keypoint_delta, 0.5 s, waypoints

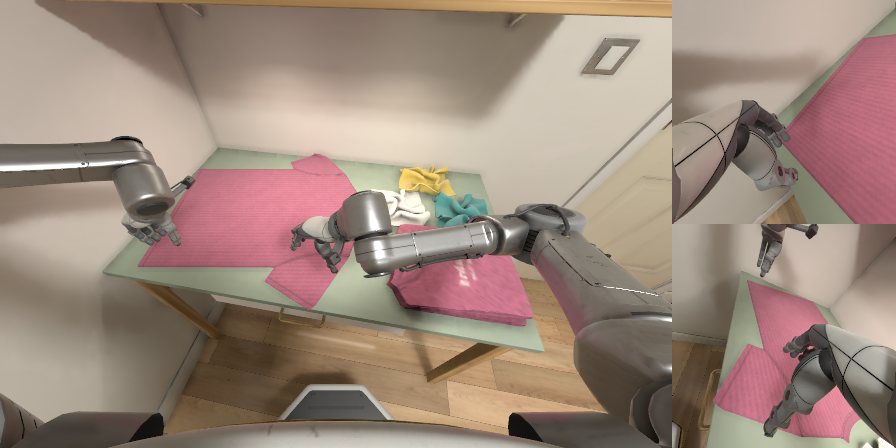R -56 500 323, -7 100 -6, -79 -2 62, 104, tips 9 -10 133, 25 112 135, 7 113 135, -11 113 131. L -447 493 381, 0 100 0, 94 0 -34, 43, tips 14 -21 134, 25 -80 136, 6 -80 135, -11 -81 131. Base. Head 0 49. Camera 1386, 0 75 66, 100 0 0

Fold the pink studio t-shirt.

R473513469526499525510505503t500500500i500500500r500500500 L501500500496499502504499500t500500500i500501500m500500500r500500500 B499500500 E499500
